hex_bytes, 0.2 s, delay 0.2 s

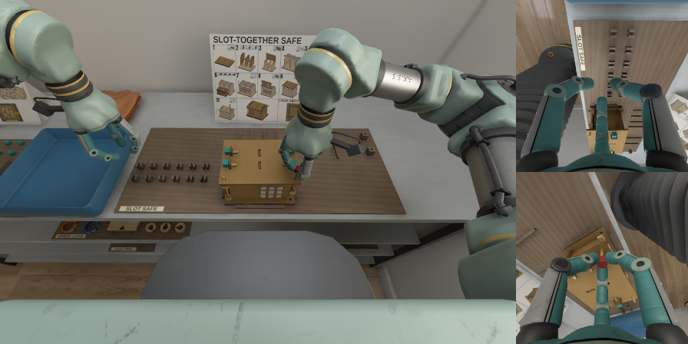R 97 388 285, -2 100 -2, -86 -2 -51, 11, tips 0 -13 146, 12 6 146, -12 7 146. L -324 365 327, 1 100 0, -50 0 87, 29, tips 0 23 146, 19 -11 147, -20 -11 147. Base. Head 0 54. Camera 561, 0 82 58, 100 0 0

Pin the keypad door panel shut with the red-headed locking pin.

806803807800800800FFF800800800800800800800800800800800800800800800CBC800800800800800800800800800800800800800800
